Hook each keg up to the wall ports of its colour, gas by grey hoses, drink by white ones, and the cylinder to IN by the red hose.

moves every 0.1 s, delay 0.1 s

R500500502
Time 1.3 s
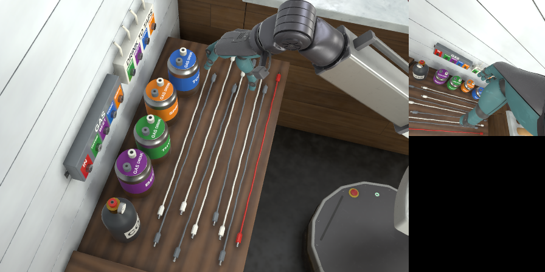C561 R508690391501600500416501554093t515490622i521603619m504605623r487605619l472601598e553655380

R500497502
R500490502e500490500
R500481502e499481499
R500475502e499476500
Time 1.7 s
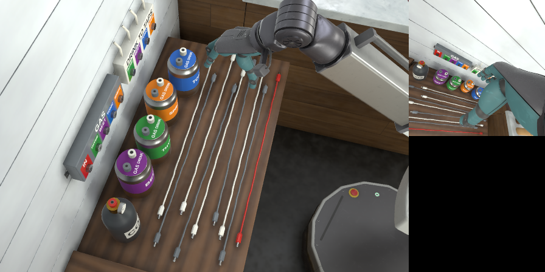C561 R508686391501600500416501554093t515490622i521603619m504605623r487605619l472601598e553651380

R500475502e499475500
R500478501e500478499
R500483501e500483499
R500492502
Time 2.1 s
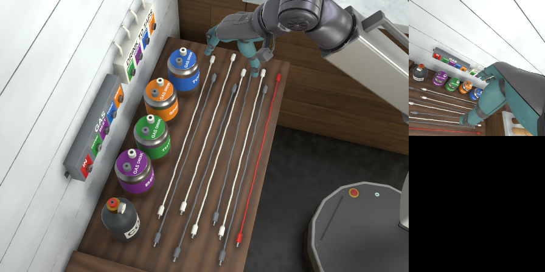C561 R508676391501600500416501554093t515490622i521603619m504605623r487605619l472601598e553641379

hold
hold
hold
hold
hold
